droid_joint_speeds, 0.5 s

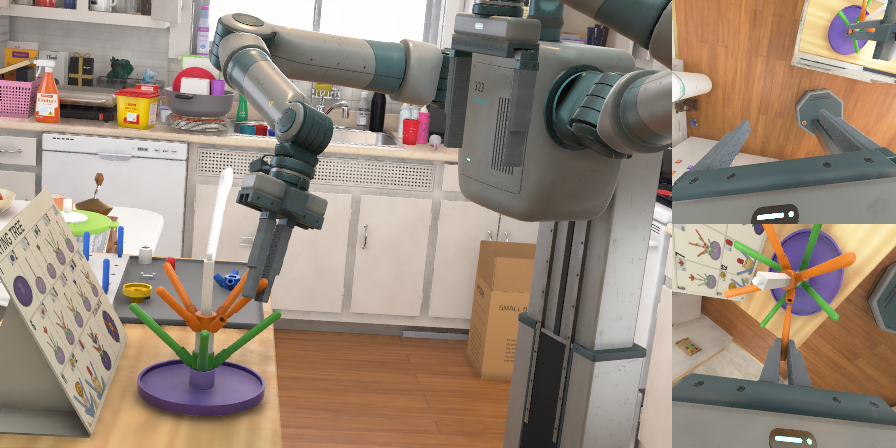R joints 97 8 -107 104 68 -60 -172, 595 123 1079, 33 27 -90, -93 -5 -36, 12. L joints 123 70 -87 124 119 -110 60, 403 380 1343, 0 0 -100, 0 -100 0, 128. Torso joints 860. Camera 1136 1488 1519, -43 -88 -22, -90 42 9

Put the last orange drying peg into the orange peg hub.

[-0.03, 0.05, -0.04, 0.00, -0.04, 0.04, -0.01, 1.00, 0.00, 0.00, 0.00, 0.00, 0.00, 0.00, 0.00, 0.00, 0.000]
